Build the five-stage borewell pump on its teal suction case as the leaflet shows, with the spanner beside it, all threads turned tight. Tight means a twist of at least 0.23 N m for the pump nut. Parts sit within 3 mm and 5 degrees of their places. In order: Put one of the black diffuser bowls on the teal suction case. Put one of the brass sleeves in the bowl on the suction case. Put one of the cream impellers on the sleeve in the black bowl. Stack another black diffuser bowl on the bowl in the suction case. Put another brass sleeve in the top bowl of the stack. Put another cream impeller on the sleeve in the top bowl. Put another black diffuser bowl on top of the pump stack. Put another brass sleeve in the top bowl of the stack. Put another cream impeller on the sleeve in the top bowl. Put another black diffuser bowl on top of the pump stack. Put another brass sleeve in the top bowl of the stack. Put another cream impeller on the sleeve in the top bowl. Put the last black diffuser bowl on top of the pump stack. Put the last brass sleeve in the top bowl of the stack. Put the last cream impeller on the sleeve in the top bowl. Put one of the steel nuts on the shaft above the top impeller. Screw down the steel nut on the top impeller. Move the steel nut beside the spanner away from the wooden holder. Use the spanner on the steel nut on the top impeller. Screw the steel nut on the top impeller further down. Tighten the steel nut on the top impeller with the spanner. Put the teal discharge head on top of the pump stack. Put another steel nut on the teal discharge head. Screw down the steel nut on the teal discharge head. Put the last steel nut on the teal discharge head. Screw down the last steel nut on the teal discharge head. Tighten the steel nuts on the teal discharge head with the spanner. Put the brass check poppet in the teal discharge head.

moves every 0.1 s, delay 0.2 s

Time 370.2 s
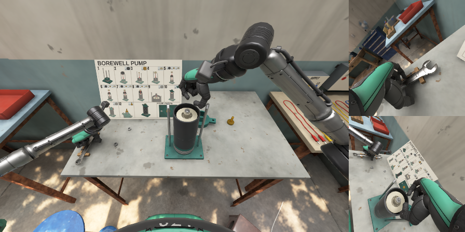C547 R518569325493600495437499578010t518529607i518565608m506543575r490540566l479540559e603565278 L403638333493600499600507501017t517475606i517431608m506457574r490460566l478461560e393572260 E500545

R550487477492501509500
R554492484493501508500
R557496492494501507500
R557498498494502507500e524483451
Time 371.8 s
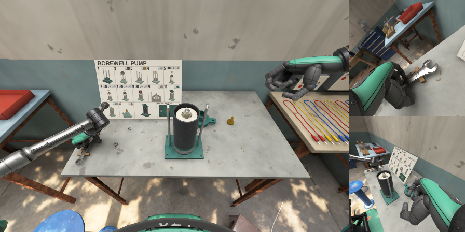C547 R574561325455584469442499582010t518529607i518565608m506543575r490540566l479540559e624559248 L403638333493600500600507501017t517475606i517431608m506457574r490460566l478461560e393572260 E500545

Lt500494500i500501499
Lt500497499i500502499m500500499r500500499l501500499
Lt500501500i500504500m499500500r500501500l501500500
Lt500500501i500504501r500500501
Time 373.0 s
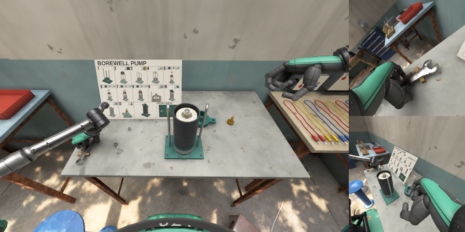C547 R574561325455584469442500582010t518529607i518565608m506543575r490540566l479540559e624559248 L403638333493600500600507501005t518468606i518440607m506457572r490460564l479461558e393572260 E500545

Li501507497m500500497r500500497l501499497
Lm500500497r500500497
Lm500500497r500500497l500500498
L500499500m500500497r500499497l500500498
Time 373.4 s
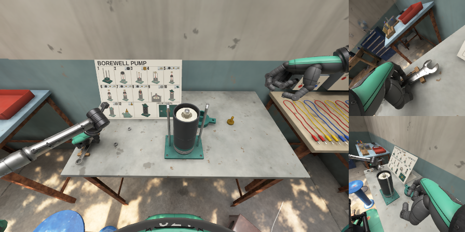C547 R574561325455584469442500582010t518529607i518565608m506543575r490540566l479540559e624559248 L403638333493600500600507501004t518468606i518440608m506456568r490460561l479460555e393572260 E500545

L500494500
L500489500m500499497r500499498l500499498
L500490500
hold
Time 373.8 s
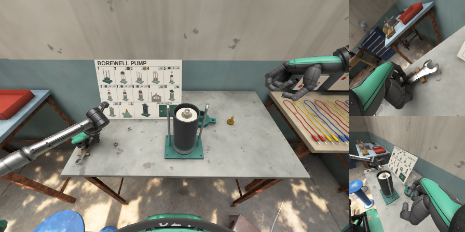C547 R574561325455584469442500582010t518529607i518565608m506543575r490540566l479540559e624559247 L403636333493600500600507501005t518468607i518440608m506456565r490459558l479460553e393572260 E500545

Lm500499499r499499499l500499499
hold
L500498500
L501491501r500498499
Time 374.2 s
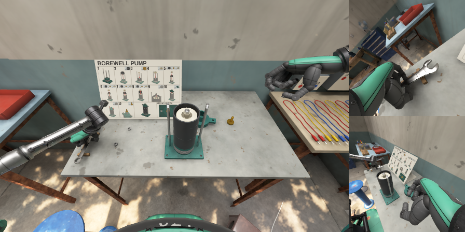C547 R574561325455584469442500582010t518529607i518565608m506543575r490540566l479540559e624559248 L403635333493600500600507501005t518468607i518440608m506455563r490459557l478459551e392572260 E500545

L502482502500501500500
L507475506500507500500
L512472511500513500500
L516470515501518500500
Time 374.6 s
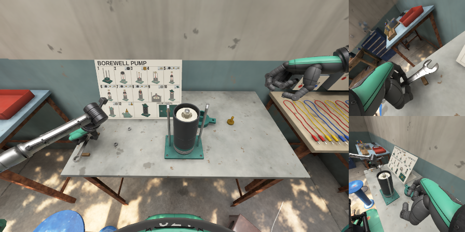C547 R574561325455584469442500582010t518529607i518565608m506543575r490540566l479540559e624559247 L403630334493600500600507500005t518468607i518440608m506455563r490457556l478458551e392571260 E500545

L518469517501520499500
L519468517501521499500
L519468517500520500500
L520469517500520500500e498488507
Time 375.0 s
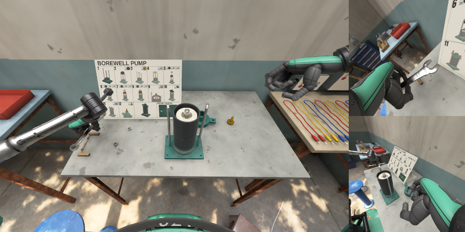C547 R574561325455584469442500582010t518529607i518565608m506543575r490540566l479540559e624559247 L410618340494600503596507474005t518468607i518440608m506455563r490457556l478458551e390567261 E500545

L521470516501520499500e498488507
L522472515501521499500e498490505
L523474514501521500500e500493506
L525474514500520500500
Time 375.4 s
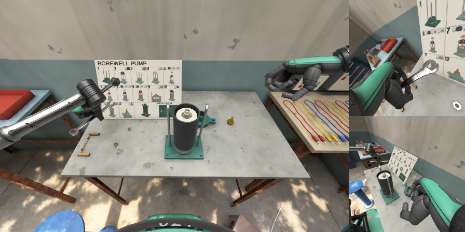C547 R574561325455584469442500582010t518529607i518565608m506543575r490540566l479540559e624559247 L418606347495600505585507448005t518468607i518440608m506455563r490457556l478458551e389563264 E500545

L528475514500520500500
L530476514500520500500
L531478512500521500500
L531480510500520500500
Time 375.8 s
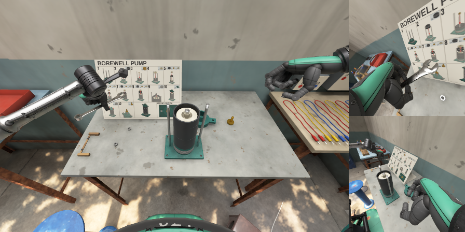C547 R574561325455584469442500582010t518529607i518565608m506543575r490540566l479540559e624559247 L431595354496600506564507424005t518468607i518440608m506455563r490457556l478458551e391560269 E500545

L532482508500520500500
L533483506500520500500
L533485502500521500500
L533486499500521500500e504495507
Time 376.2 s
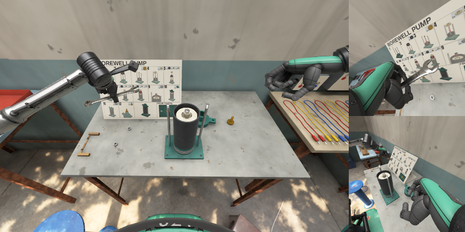C547 R574561325455584469442500582010t518529607i518565608m506543575r490540566l479540559e624559248 L444587357497600506540507408005t518468607i518440608m506455563r490457556l478458551e394559273 E500545

L531488496500520500500e503495506
L529489494500520499500e502496504
L527491492500520499500
L527491491500520499500
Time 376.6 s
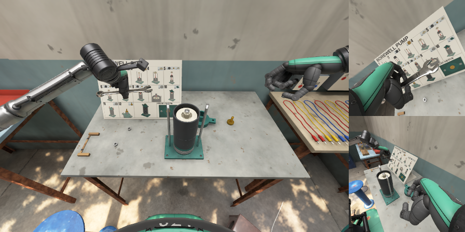C547 R574561325455584469442500582010t518529607i518565608m506543575r490540566l479540559e624559247 L455583356498600507515507401005t518468607i518440608m506455563r490457556l478458551e395558276 E500545

L528492489500520499500
L528493487500521499500
L528494485500521499500
L528494484500520499500
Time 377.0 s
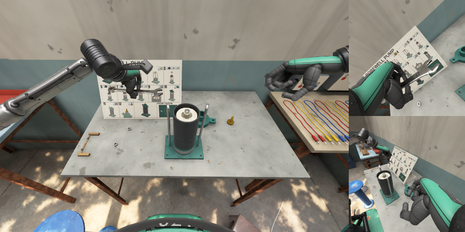C547 R574561325455584469442500582010t518529607i518565608m506543575r490540566l479540559e624559247 L467580353501600507487507401005t518468607i518440608m506455563r490457556l478458551e396558277 E500545

L528494484500520499500
L527495485500520499500
L526497486500519499500
L521501489499514500500
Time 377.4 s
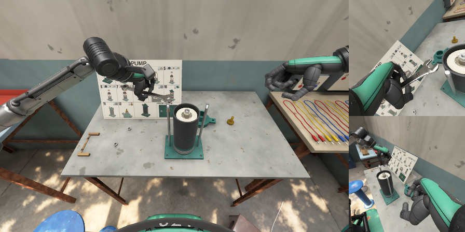C547 R574561325455584469442500582010t518529607i518565608m506543575r490540566l479540559e624559248 L478578346503600506459507409005t518468607i518440608m506455563r490457556l478458551e397558278 E500545

L515505492499508500500
L509506495
L504505498
L502502499
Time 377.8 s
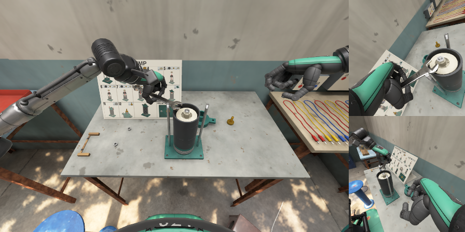C547 R574561325455584469442500582010t518529607i518565608m506543575r490540566l479540559e624559247 L486579342504600505444506418005t518468607i518440608m506455563r490457556l478458551e400559280 E500545

L501501499
hold
L500500500
hold
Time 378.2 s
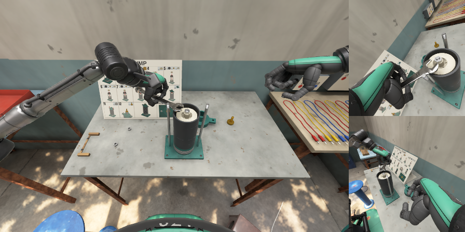C547 R574561325455584469442500582010t518529607i518565608m506543575r490540566l479540559e624559247 L487580342504600505444507417005t518468607i518440608m506455563r490457556l478458551e401560280 E500545

hold
Lt500491495i501508496
L500501500t501491495i502509496
L501503500500500499500
L502504501
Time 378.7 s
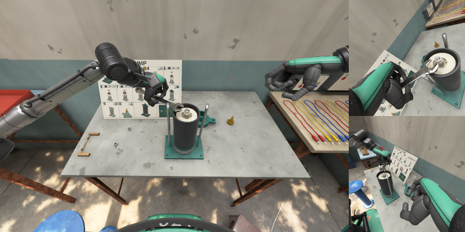C547 R574561325455584469442500582010t518529607i518565608m506543575r490540566l479540559e624559247 L487580342504600505444507417005t518467606i518440608m506455563r490457556l478458551e400560280 E500545

L503504501
L503504500
L504503499500500499500
L504501499
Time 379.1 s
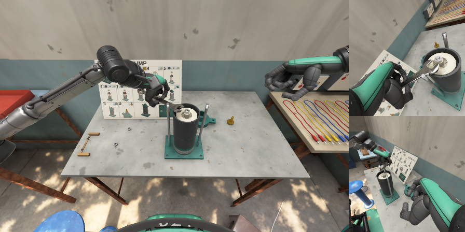C547 R574561325455584469442500582010t518529607i518565608m506543575r490540566l479540559e624559247 L488582342505600505444507417005t518467606i519440608m506455563r490457556l478458551e401561280 E500545

L504499498
L504499498
L504499498e501497503
L504499498
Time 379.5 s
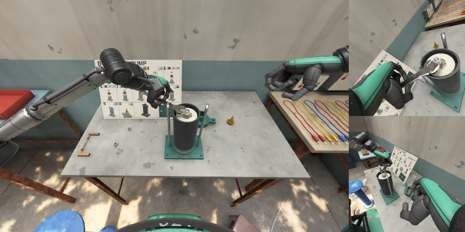C547 R574561325455584469442500582010t518529607i518565608m506543575r490540566l479540559e624559247 L490583342506600505444508417005t518467606i519440608m506455563r490457556l478458551e402562280 E500545

L500499500
hold
hold
hold
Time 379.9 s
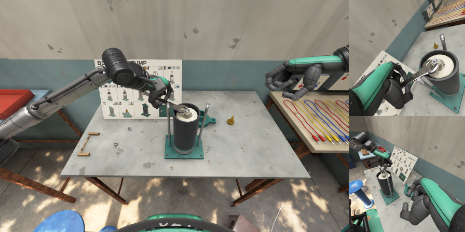C547 R574561325455584469442500582010t518529607i518565608m506543575r490540566l479540559e624559247 L490583342506600505444508417005t518467606i519440608m506455563r490457556l478458551e402561280 E500545

hold
hold
Lt501492497i501510495
L501499501500501500500
L501499503500502500500
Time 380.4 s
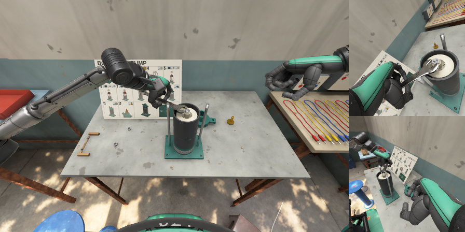C547 R574561325455584469442500582010t518529607i518565608m506543575r490540566l479540559e624559247 L490583342506600505444508417005t518467606i519440608m506455563r490457556l478458551e402561280 E500545

L501499504500503500500
L501499505500503500500
L501499505500503500500
L502499505500504500500
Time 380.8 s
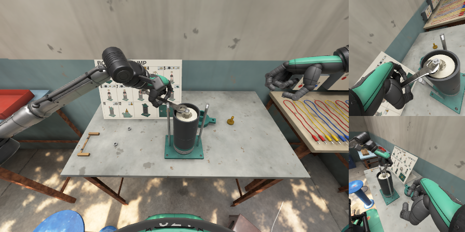C547 R574561325455584469442500582010t518529607i518565608m506543575r490540566l479540559e624559247 L491582343506600505441507419005t518467606i519440608m506455563r490457556l478458551e402560281 E500545

L503499504500505500500
L504499504501506500500
L504500504500506500500
L503500504500506500500
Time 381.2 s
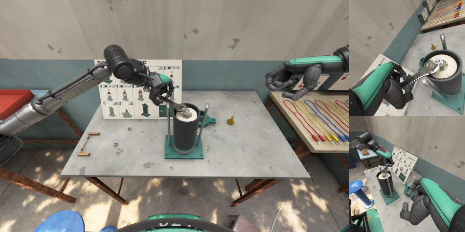C547 R574561325455584469442500582010t518529607i518565608m506543575r490540566l479540559e624559248 L492582345506600504437507423005t518467606i519440608m506455563r490457556l478458551e403560282 E500545

L503500504500506500500
L503499504500506500500
L504499503500506500500
L504499504500505500500
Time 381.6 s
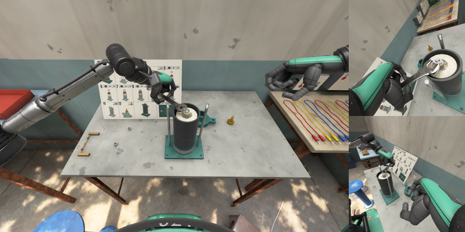C547 R574561325455584469442500582010t518529607i518565608m506543575r490540566l479540559e624559247 L493583347507600504430507429005t518467606i519440608m506455563r490457556l478458551e405560283 E500545

L505499503500505500500
L505499503500506500500
L505499501500506500500
L505499502500506500500
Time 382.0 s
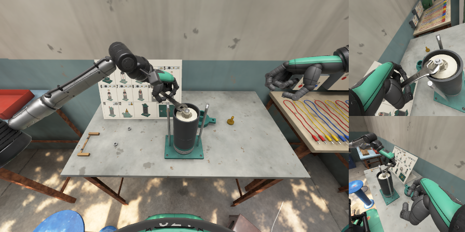C547 R574561325455584469442500582010t518529607i518565608m506543575r490540566l479540559e624559247 L495582348507600503425507434005t518467606i519440608m506455563r490457556l478458551e407560285 E500545

L505499501500506500500
L505500501501506500500
L505499500501507499500
L504499500500507500500
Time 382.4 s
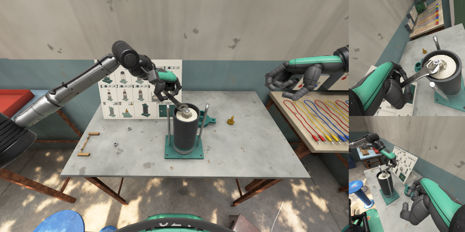C547 R574561325455584469442500582010t518529607i518565608m506543575r490540566l479540559e624559247 L497582349507600503419507441005t518467606i519440608m506455563r490457556l478458551e409560286 E500545

L504499499500506500500
L505499500500506500500
L506499500500507500500
L506499500500507500500
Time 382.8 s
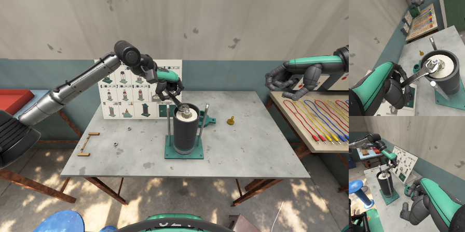C547 R574561325455584469442500582010t518529607i518565608m506543575r490540566l479540559e624559247 L498583349507600502414508449005t518467606i519440608m506455563r490457556l478458551e410560287 E500545

L505499500500506500500
L505499501500505500500
L504499501500504500500
L502499500
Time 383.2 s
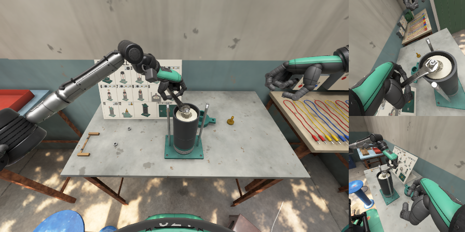C547 R574561325455584469442500582010t518529607i518565608m506543575r490540566l479540559e624559247 L501583350508600501410507458005t518468607i519440608m506455563r490457556l478458551e413560289 E500545

Lt502491496
hold
hold
L502500500500502500500
L504499500500504500500
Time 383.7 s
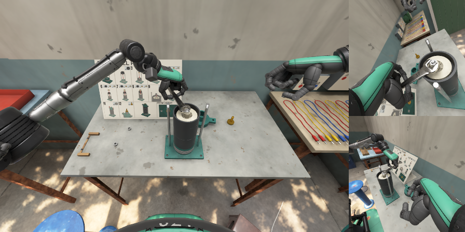C547 R574561325455584469442500582010t518529607i518565608m506543575r490540566l479540559e624559247 L502582350508600501409507459005t519468607i519440608m506455563r490457556l478458551e414560289 E500545

L505499501500506500500
L506499501500506500500
L506499501500506500500
L506499501501506500500
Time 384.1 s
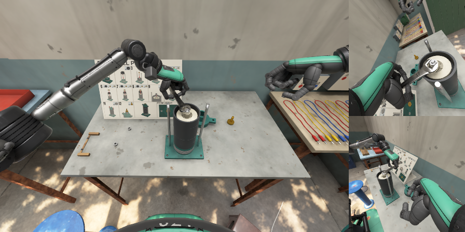C547 R574561325455584469442500582010t518529607i518565608m506543575r490540566l479540559e624559247 L503583350508600500406507466005t519468607i519441608m506455563r490457556l478458551e416560291 E500545

L506499501501507500500
L506499501500507500500
L507498501500506500500
L507498501500506500500
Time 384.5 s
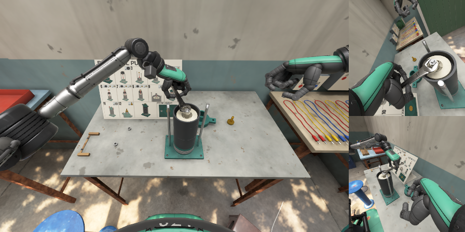C547 R574561325455584469442500582010t518529607i518565608m506543575r490540566l479540559e624559247 L505583351508600500404508474005t519468607i519441608m506455563r490457556l478458551e419560292 E500545

L507499501500507500500
L507499500500507500500
L506499500500506500500
L506499500500506501500
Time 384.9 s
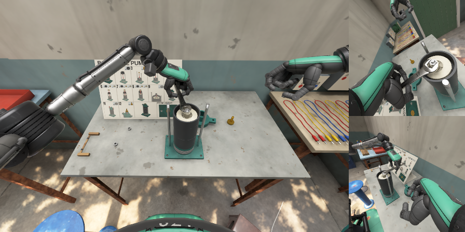C547 R574561325455584469442500582010t518529607i518565608m506543575r490540566l479540559e624559247 L507582352508600499402508482005t519468607i519441608m506455563r490457556l478458551e422559293 E500545

L507499500501506501500
L507499500501507500500
L507499500500507500500
L507499500500506500500
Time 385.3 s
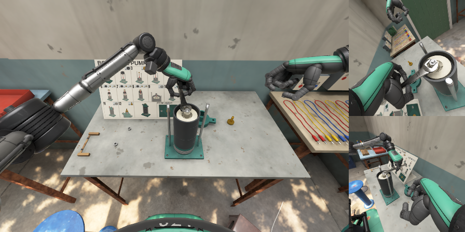C547 R574561325455584469442500582010t518529607i518565608m506543575r490540566l479540559e624559247 L509583352507600499401507490005t519468607i519441608m506455563r490457556l478458551e425558295 E500545

L507499499500506500500
L507499499500506500500
L507499499500507500500
L508499499500507500500
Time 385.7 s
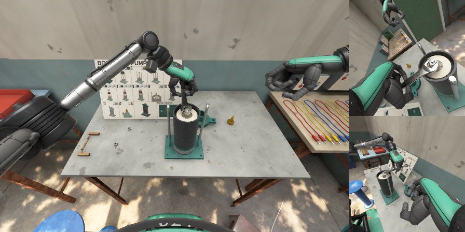C547 R574561325455584469442500582010t518529607i518565608m506543575r490540566l479540559e624559247 L511583352508600498400508499005t519468607i519441608m506455563r490457556l478458551e429558296 E500545

L507499499500507501500
L507499499501506501500
L508499498501506500500
L508499498500506500500
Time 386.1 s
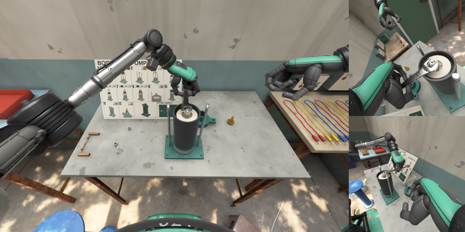C547 R574561325455584469442500582010t518529607i518565608m506543575r490540566l479540559e624559247 L513583352507600497401507508006t520468607i519441608m506455563r490457556l478458551e433557298 E500545

L500499500500499500500
L497499500
hold
hold
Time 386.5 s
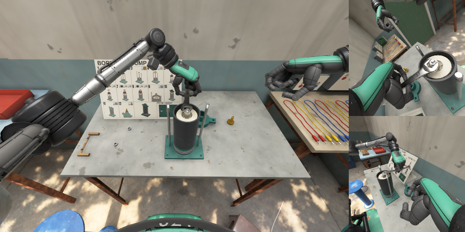C547 R574561325455584469442500582010t518529607i518565608m506543575r490540566l479540559e624559247 L513583352507600498401507511006t520468607i519441608m506455563r490457556l478458551e435556298 E500545

hold
hold
L501499499500502500500
L503499499500503500500
L504499499500504500500
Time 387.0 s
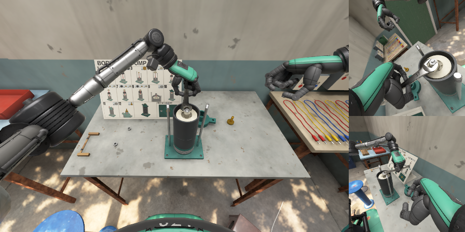C547 R574561325455584469442500582010t518529607i518565608m506543575r490540566l479540559e624559247 L513583352507600498401507511006t519468607i519441608m506455563r490457556l478458551e434556298 E500545

L504499499500504500500
hold
hold
hold
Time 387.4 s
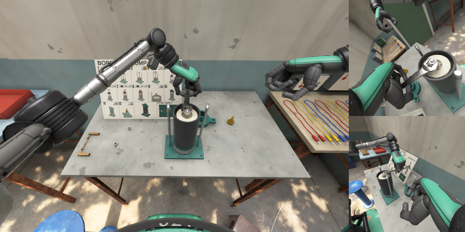C547 R574561325455584469442500582010t518529607i518565608m506543575r490540566l479540559e624559247 L514583352507600497402508516006t520468607i519441608m506455563r490457556l478458551e437556298 E500545

L504499499500502500500
L505499499500504500500
Lt499490495i500507495
hold
hold
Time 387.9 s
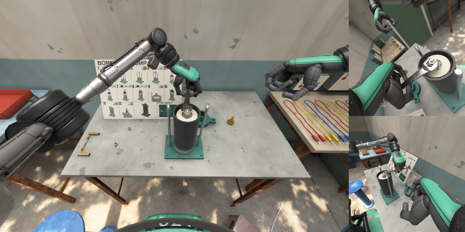C547 R574561325455584469442500582010t518529607i518565608m506543575r490540566l479540559e624559247 L515583352507600497402508518006t520469607i519441608m506455563r490457556l478458551e438555299 E500545

hold
hold
L500499500501498501500
L498499500501495501500
L497499500500494500500
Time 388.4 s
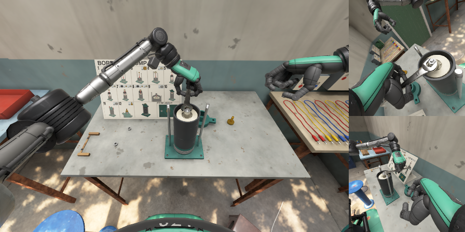C547 R574561325455584469442500582010t518529607i518565608m506543575r490540566l479540559e624559247 L515583352507600497402508519006t519468607i518441607m506455563r490457556l478458551e438555299 E500545

L496498501500494500500
L496498503500496500500
L497499505
L499499506
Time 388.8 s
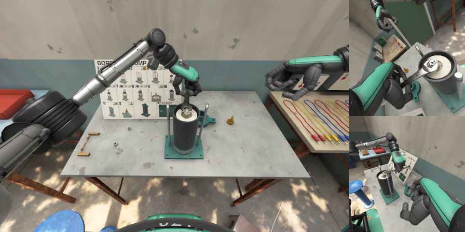C547 R574561325455584469442500582010t518529607i518565608m506543575r490540566l479540559e624559248 L514582352507600498401507512005t518468607i518440607m506455563r490457556l478458551e435556298 E500545

L500498505
L500498503
hold
hold
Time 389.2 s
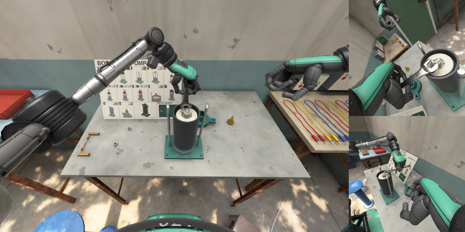C547 R574561325455584469442500582010t518529607i518565608m506543575r490540566l479540559e624559247 L513582354507600498401507511005t518468607i518440607m506455563r490457556l478458551e436555298 E500545

hold
hold
L499493504
L497487508500499500500t500492496i501507497
